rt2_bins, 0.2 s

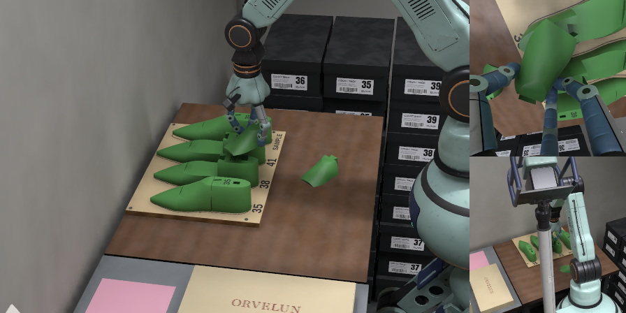R 435 -64 921, 1 -1 -100, 70 -72 1, 36, tips 0 -49 147, 8 13 149, -9 12 149. Base. Camera 113 1403 1858, 20 -81 -56, -98 -21 -4

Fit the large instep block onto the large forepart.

0 150 114 128 127 127 74 217 128 128 128 128 128 128 128 128 128 128 128 128
